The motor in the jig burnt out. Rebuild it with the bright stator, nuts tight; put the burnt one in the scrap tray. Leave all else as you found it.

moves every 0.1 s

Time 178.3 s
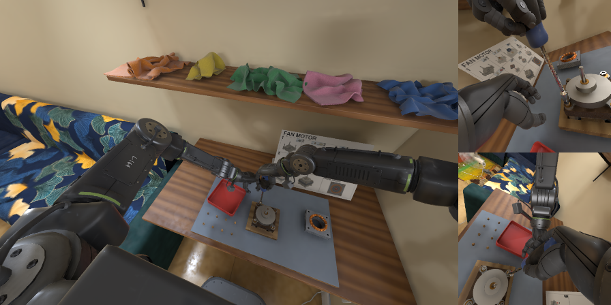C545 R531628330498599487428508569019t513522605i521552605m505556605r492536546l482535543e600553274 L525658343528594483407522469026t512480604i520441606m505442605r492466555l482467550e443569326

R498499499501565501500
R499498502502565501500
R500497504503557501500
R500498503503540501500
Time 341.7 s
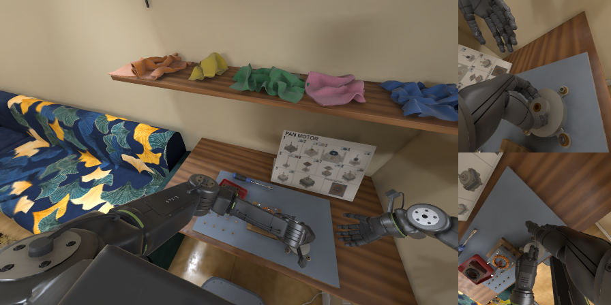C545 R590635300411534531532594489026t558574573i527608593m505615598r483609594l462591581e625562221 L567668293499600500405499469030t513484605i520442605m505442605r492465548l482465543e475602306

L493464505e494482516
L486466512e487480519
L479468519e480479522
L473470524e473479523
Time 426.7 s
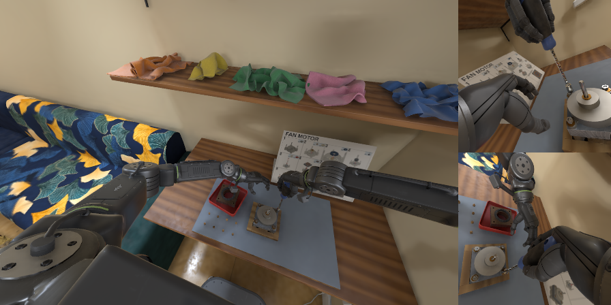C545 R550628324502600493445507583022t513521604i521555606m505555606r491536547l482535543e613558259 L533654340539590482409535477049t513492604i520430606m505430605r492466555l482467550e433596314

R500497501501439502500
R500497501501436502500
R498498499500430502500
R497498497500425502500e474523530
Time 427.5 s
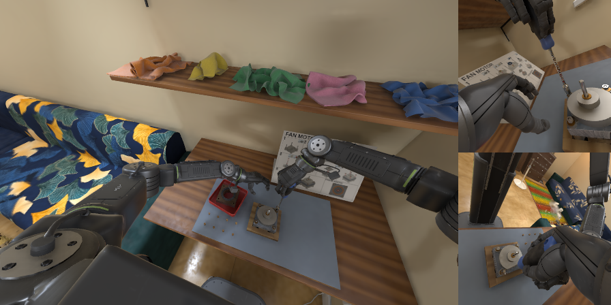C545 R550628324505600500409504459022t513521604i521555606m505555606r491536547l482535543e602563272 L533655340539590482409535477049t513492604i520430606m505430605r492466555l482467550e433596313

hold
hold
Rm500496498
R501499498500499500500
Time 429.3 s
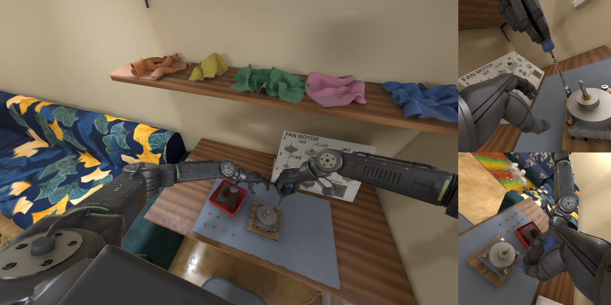C545 R550629325505600496406506533020t513522604i522554605m504554605r491536547l482535543e609555265 L533655341539590482409535477049t513492604i520430606m505430605r492466555l482467550e433596314

hold
hold
hold
R499501499500501500500
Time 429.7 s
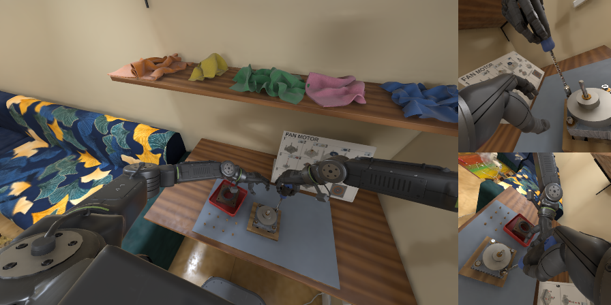C545 R550629324502600496414504551020t513522604i522554605m504554605r491536547l482535543e610551264 L533655340539590482409535477049t513492604i520430606m505430605r492466555l482467550e433597313

hold
hold
hold
R500502499500515500500e499491500
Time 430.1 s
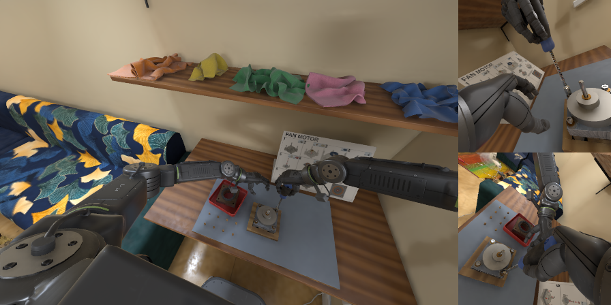C545 R550629324503600496414504552020t513522604i522554605m504554605r491536547l482535543e610550264 L533655340539590482409535477049t513492604i520430606m505430605r492466555l482467550e433596313

R501502499500530500500e498488501
R500502498500542500500e503498496
R499502499500545501500i496486495
R500501500501535501500
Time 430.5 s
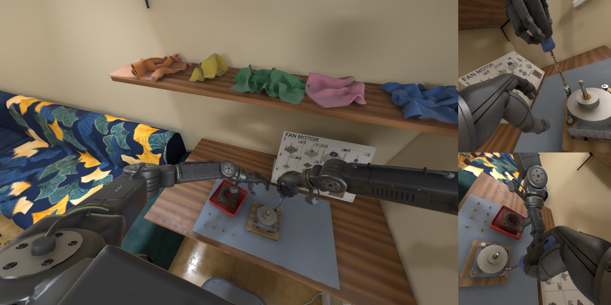C545 R550630324501600494439505579020t513522604i521554605m504555605r491536547l482535543e611549263 L533656340539590482409535477049t513492604i520430606m505430605r492466555l482467550e434597313

R501500501502521501500
hold
hold
R499501499
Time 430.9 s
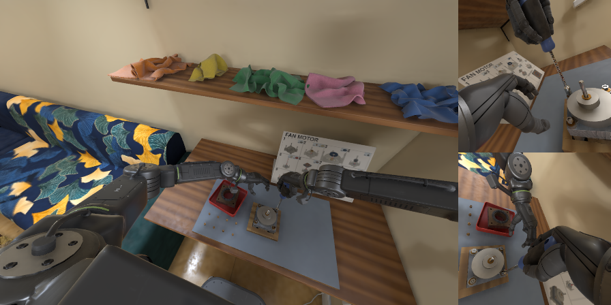C545 R550630325499600495454504589020t513522604i520554605m504554605r491536547l482535543e612552261 L533656340539590482409535477049t513492604i520430606m505430605r492466555l482467550e434597313

hold
hold
R500501499500516499500
R500501500500531499500
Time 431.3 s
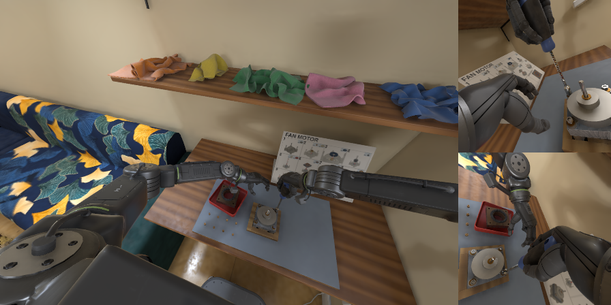C545 R550630324500600495461505592020t513522604i520554605m504554605r491536547l482535543e612553261 L533656340539590482409535477049t513492604i520430606m505430605r492466555l482467550e434597313

R501501500501544500500
R501500500502546500500e493521509
R501500500502535500500
hold
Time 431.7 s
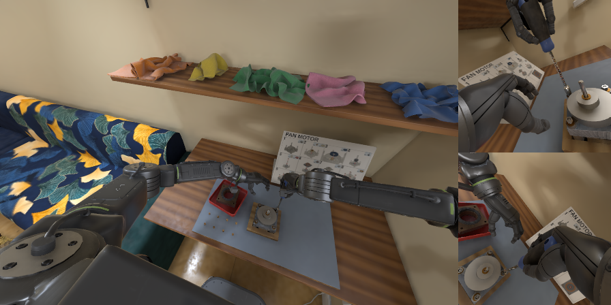C545 R550629325497600497505504600020t513522604i520554605m504554605r491536547l482535543e611559263 L533655340539590482409535477049t513492604i520430606m505430605r492466555l482467550e433596313

hold
R500500499500503500500
hold
hold
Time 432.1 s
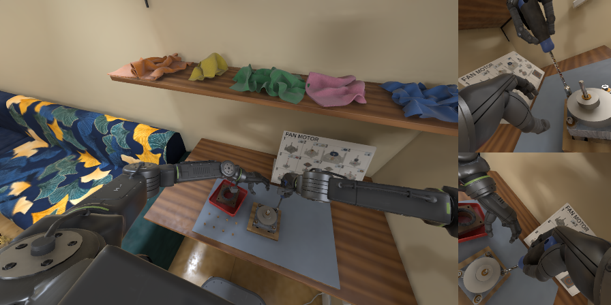C545 R550629325497600497509504600020t513522604i520554605m504554605r491536547l482535543e610559264 L533655340539590482409535477049t513492604i520430606m505430605r492466555l482467550e433596314

hold
R499497499500489499500
R499494499500479499500
R499493499500471500500
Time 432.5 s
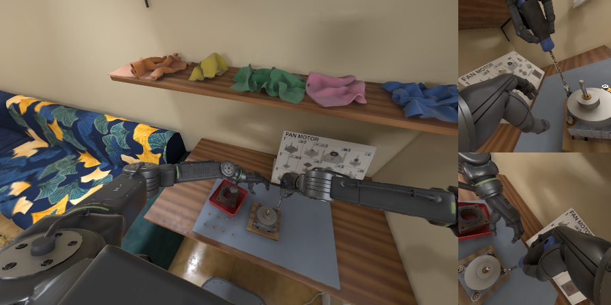C545 R550629325498600496496504600020t513522604i520554605m504554605r491536547l482535543e611558263 L533655340539590482409535477049t513492604i520430606m505430605r492466555l482467550e433596313

R500494499500468500500t501521493e506484492 Le502502500
R499497497500460500500e503479496 Le501502499
R499499497500452500500
R499498498500447501500e494476506
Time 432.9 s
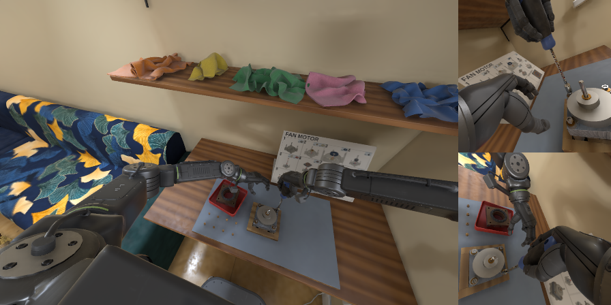C545 R550628324501600494451506587020t512522604i520554605m504554605r491536547l482535543e612552261 L533655340539590482409535477049t513492604i520430606m505430605r492466555l482467550e433596313

R500497501501447501500e497500504
R500497502501449501500e499525502
R499498500501444501500
R499499497500438502500
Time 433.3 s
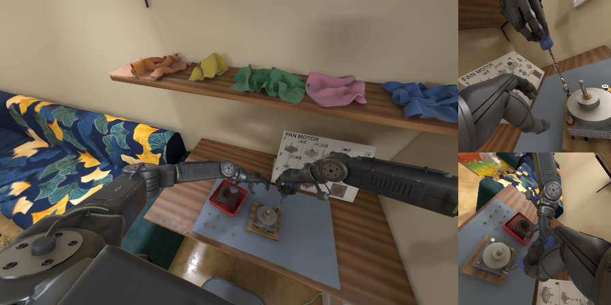C545 R550628324505600496411506545020t512522604i520554605m504554605r491536547l482535543e611555262 L533655340539590482409535477049t513492604i520430606m505430605r492466555l482467550e433597313

R498498496500432502500
R497498496499430502500e470518533
R497498497499437502500e467507535
R498499498499448501500e468496532
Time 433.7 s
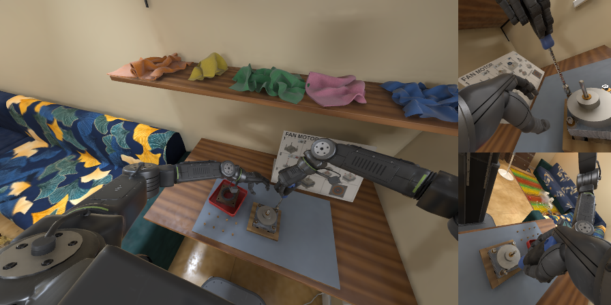C545 R550628324505600499404504473020t512522604i520554605m504554605r491536547l482535543e604563269 L533655340539590482409535477049t513492604i520430606m505430605r492466555l482467550e433596313

R499499498500465500500
R500499498500481500500
hold
hold
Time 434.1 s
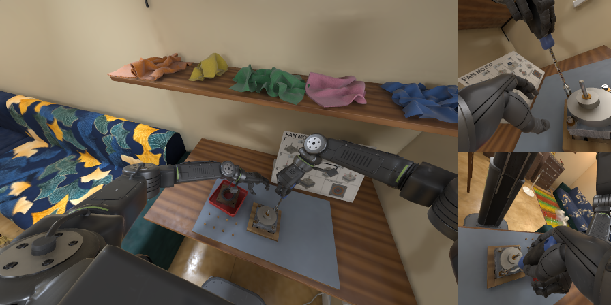C545 R550628323504600500412504452020t512522604i520554605m504554605r491536547l482535543e599562274 L533655340539590482409535477049t513492604i520430606m505430605r492466555l482467550e433597313

hold
R500499499500500499500
hold
R501501499500500499500e497496503
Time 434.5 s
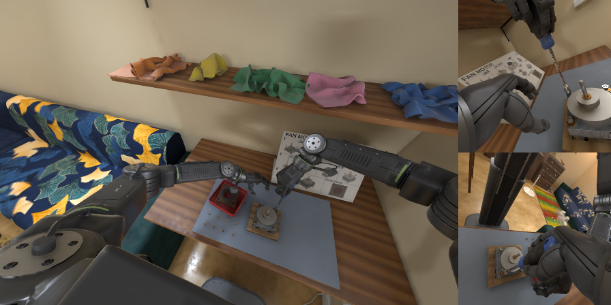C545 R550628324505600500412504452020t512522604i520554605m504554605r491536547l482535543e599562275 L533655340539590482409535477049t513492604i520430606m505430605r492466555l482467550e433597313

R501503498499500499500e495495505
R501505498e495496505
R501505499500500499500e495497505
R500503499
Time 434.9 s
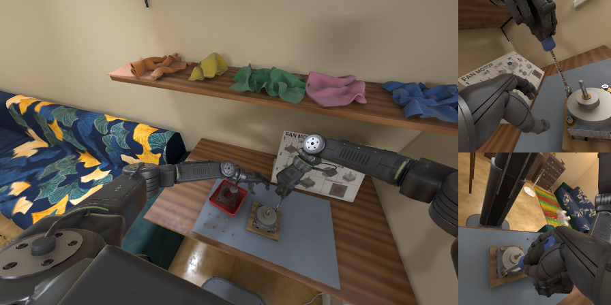C545 R550629324506600499413505452020t512522604i520554605m504554605r491536547l482535543e598560276 L533655340539590482409535477049t513492604i520430606m505430605r492466555l482467550e433596313

hold
hold
hold
R501502500500524500500
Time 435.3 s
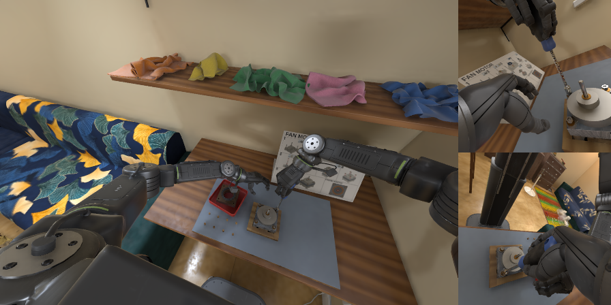C545 R550629324506600499412505452020t512522604i520554605m504554605r491536547l482535543e598559276 L533655340539590482409535477049t513492604i520430606m505430605r492466555l482467550e433597313

R500502500500544500500e524493478
R500502499500544500500
R501502498500528501500
hold
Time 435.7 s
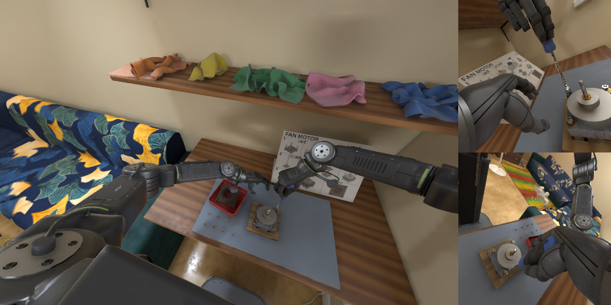C545 R550630324505600496400505491020t512522604i520554605m504554605r491536547l482535543e604557271 L533655340539590482409535477049t513492604i520430606m505430605r492466555l482467550e433597313

hold
R499498499
hold
R499498499501507500500
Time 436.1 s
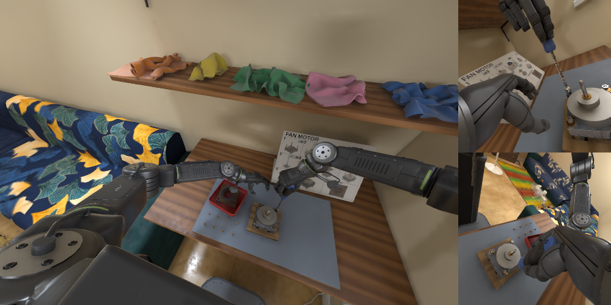C545 R550630323505600496400504493020t512522604i520554605m504554605r491536547l482535543e605557270 L533655340539590482409535477049t513492604i520430606m505430605r492466555l482467550e433596313

R499499499501519500500
R499499499500530500500
R500498500500536500500e510483488
R500498500500528500500
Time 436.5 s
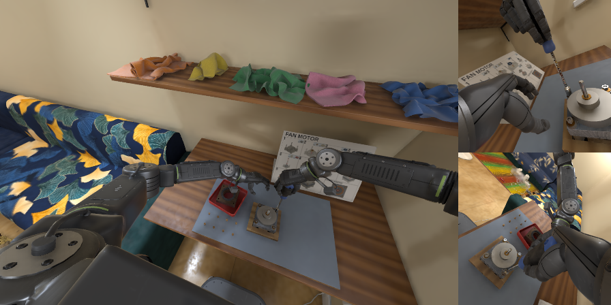C545 R550630324504600495403505524020t512522604i520554605m504554605r491536547l482535543e607555267 L533655340539590482409535477049t513492604i520430606m505430605r492466555l482467550e433597313

R500498499501510500500
R499497499501495500500
R499496498500488500500
R499495499500489500500
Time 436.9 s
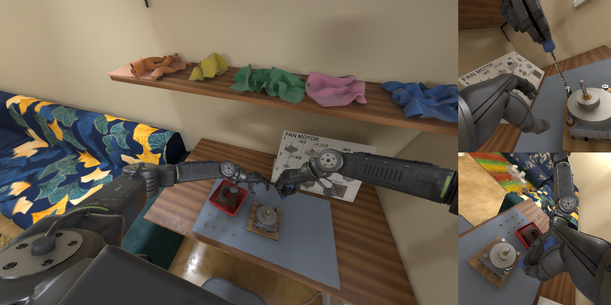C545 R550629324504600495403505523020t512522604i520554605m504554605r491536547l482535543e608553266 L533655340539590482409535477049t513492604i520430606m505430605r492466555l482467550e433597313

R500494499500493500500
R500495499
hold
hold
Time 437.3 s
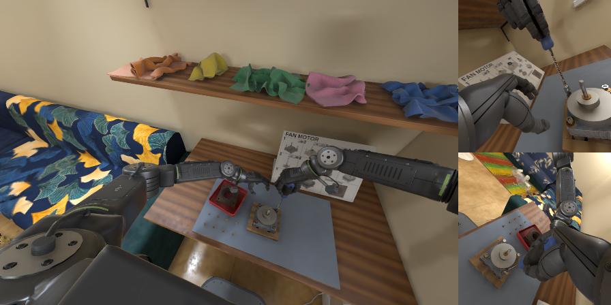C545 R550628324504600496402505518020t512522604i520554605m504554605r491536547l482535543e608554266 L533655340539590482409535477049t513492604i520430606m505430605r492466555l482467550e433596313

hold
R499494498t501519494i498486496m501492497 L496500495499498500500
R499489498t500516495i498488496m501493497 L492500490498496500500
R498485494500498500500t500514496i498489497m501494498 L486501483497493500500
R495484488500494500500t500513497m501495498 L483501479496492500500
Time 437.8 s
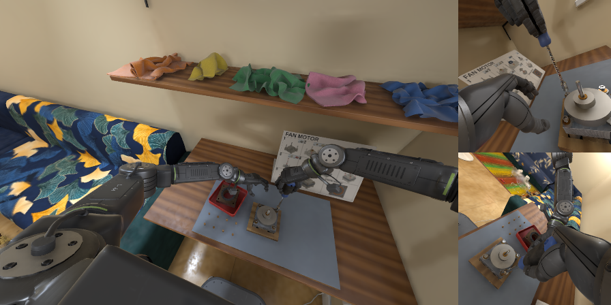C545 R550626323504600496402504518021t512521604i520554606m505554605r491536547l482535543e608553266 L531655338540590482410534473049t513492604i520430606m505430605r492466555l482467550e430595313

R490488474500486500500t500512497i498490497m501496498 L483501480496492500500
R484493462500478500500e502496497 L485500482496493499500
R478497458500472500500t500512497i498491497e499498501
R472499463500469500500t501511498m500497499e491501511 L495499493
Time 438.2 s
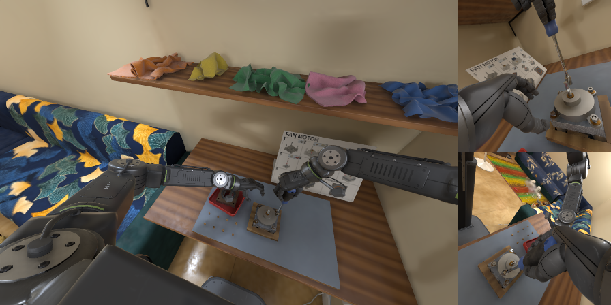C545 R546623314505600497400505498021t512521604i520554606m506555605r491536547l482535543e609551264 L526655333542589482413534465049t513492604i520430606m505430605r492466555l482467550e424592313

R462499478499468500500e478503525 L498500497499499500500
R453500494499468500500
R453501505499471500500
R459504508500477500500 L500499499
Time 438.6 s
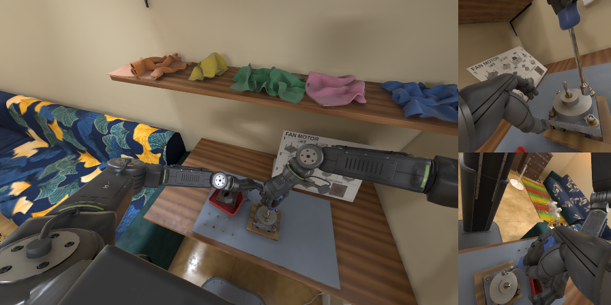C545 R533623310506600498407505464022t512521604i520554606m505555605r491536547l482535543e601552274 L526655332542589481413533463049t513492604i520430606m505430605r492466555l482467550e424591313

R474508506500485500500t501510498
R486512502
R496510500
hold
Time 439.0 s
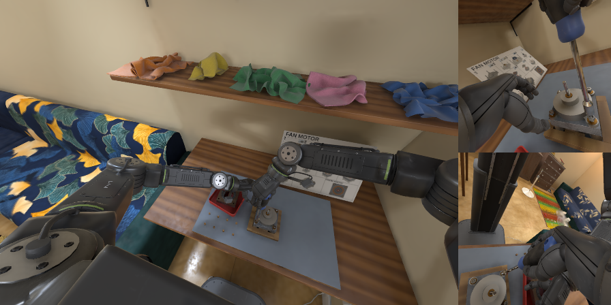C545 R526626311506600498413505452022t512520604i520554606m505555605r491536547l482535543e594556279 L526655332542589481413533464049t513492604i520430606m505430605r492466555l482467550e424591313

hold
hold
hold
R499500499
R498502499
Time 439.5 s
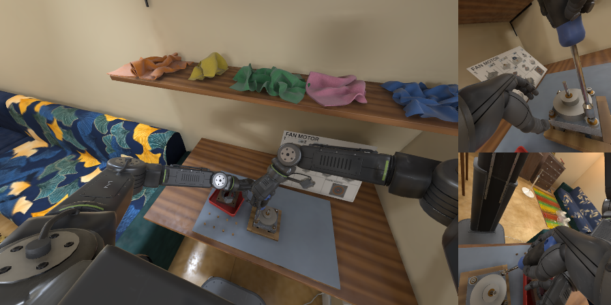C545 R526627312506600499412505452022t512520604i520554606m505555605r491536547l482535543e594556279 L526655332542589481413533464049t513492604i520430606m505430605r492466555l482467550e424591313

R498504499
R499504499501501501500
R499503499501508501500e503499498
R500502499500518500500
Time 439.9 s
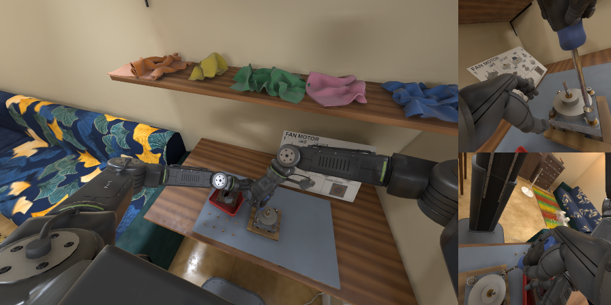C545 R526628312506600499412504454022t513520604i520554606m505555605r491536547l482535543e594557279 L526655332542589481413533464049t513492604i520430606m505430605r492466555l482467550e424591313

R500502499500538500500e517486487
R500502500500554500500
R501501499501552501500
R501501499501539502500e507475492
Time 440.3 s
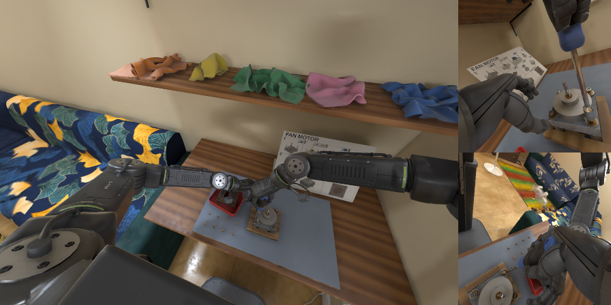C545 R526629313506600497400506500022t513521604i520554606m505555605r491536547l482535543e599551276 L526656332542589481413533464049t513492604i520430606m505430605r492466555l482467550e424592313

R500501499500527502500
R500501499500521501500
R500501499500519500500
R499501499500518500500i499492498
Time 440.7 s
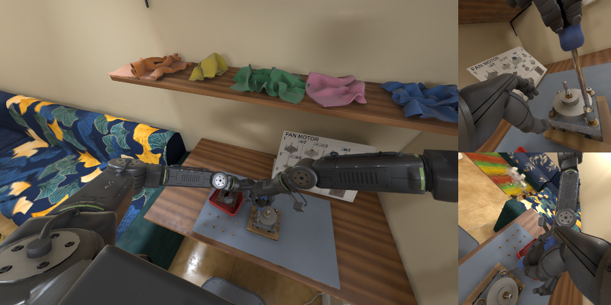C545 R526628312503600496404504527022t513520604i520554606m505554605r491536547l482535543e598543275 L526656332542589481413533464049t513492604i520430606m505430605r492466555l482467550e424592313

R499501499500518500500
R500501500501518500500e469462510
R499502496499518500500e481477506
R499502496499521500500e519521492
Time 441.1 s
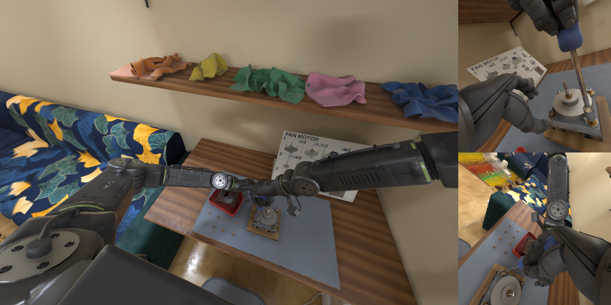C545 R525628313503600495411504546022t513520604i521554606m505554605r491536547l482535543e590532277 L526656332542589481413533464049t513492604i520430606m505430605r492466555l482467550e424592313

R500501497500525501500e539553484
R503501501501530500500 Le502498502
R505501502502532500500
R503501501501534500500
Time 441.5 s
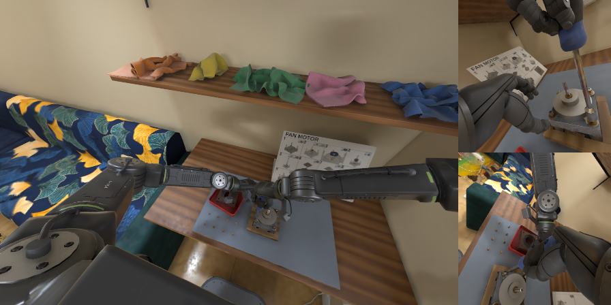C545 R525628312501600494428505569022t512521604i521554606m505555605r491536547l482535543e601546273 L526656332542589481413533464049t513492604i520430606m505430605r492466555l482467550e424591314

R501501501501545500500
R501501501501559500500
R502501501501562500500e485538512
R502500500502555500500
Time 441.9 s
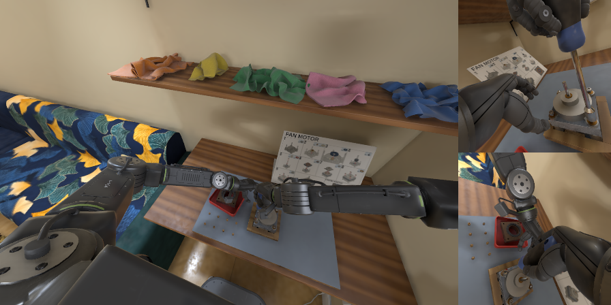C545 R526628313498600494476505597022t512521604i521554606m505555605r491536547l482535543e602559273 L526656332542589481413533464049t513492604i520430606m505430605r492466555l482467550e424591314

R501498500502534500500
R500496499501513500500
R500495498500493500500
R500495498500479500500t502510498e511487492
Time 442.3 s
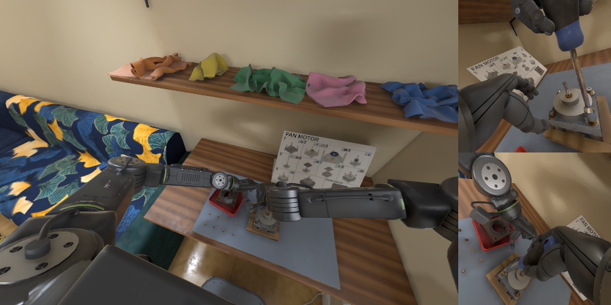C545 R526628313497600496501504600022t512521604i521554606m505555605r491536547l482535543e599562275 L526656332542589481413533464049t513492604i520430606m505430605r492466555l482467550e424591313

R500497498500460500500e516480487
R499499497500444500500
R499499497500438500500e511462490
R500498498500440501500
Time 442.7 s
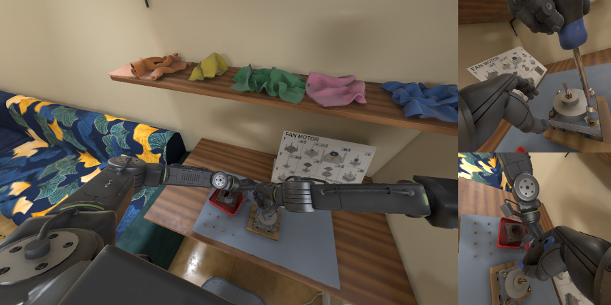C545 R525628312500600494451505587022t513521604i521554606m506555605r491536547l482535543e603555271 L526655332542589481413533464049t513492604i520430606m505430605r492466555l482467550e424591314

R500497498500445501500e485449508
R500496501501451501500e487472508
R500496502501455501500e499507502
R499497501501457502500e508536497
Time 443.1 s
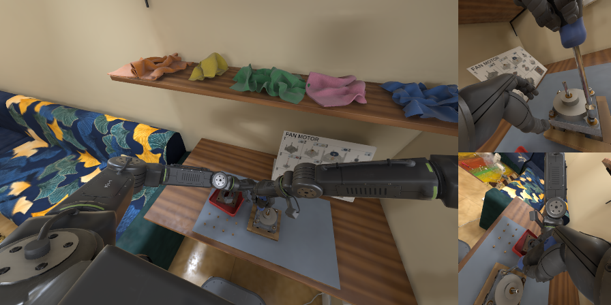C545 R526627312504600495411506545022t513521604i521554606m506555605r491536547l482535543e601545273 L526656332542589481413533464049t513492604i520430606m505430605r492466555l482467550e425591314

R500499498499452502500
R501500497499442501500
R500499496499438501500
R498498497499443502500e476522519
